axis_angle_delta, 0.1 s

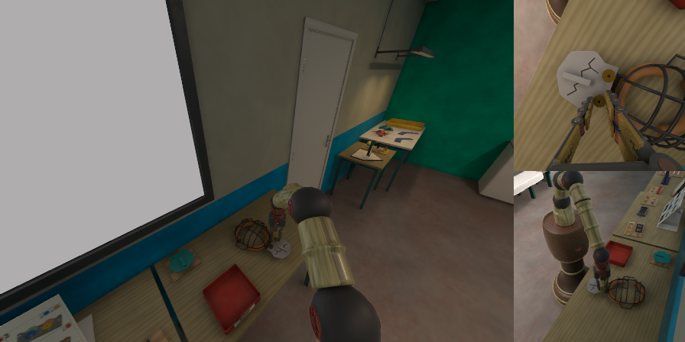R 686 -101 913, -1 0 -100, 43 90 0, 24. Base. Camera 69 168 1770, 83 -21 -52, -24 -97 0

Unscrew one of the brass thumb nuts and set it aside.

position: 0.1 0.0 0.3; rotation: 0.03 0.00 1.00 17.5; gripper: 2.0
base: 0.0 0.0 0.0
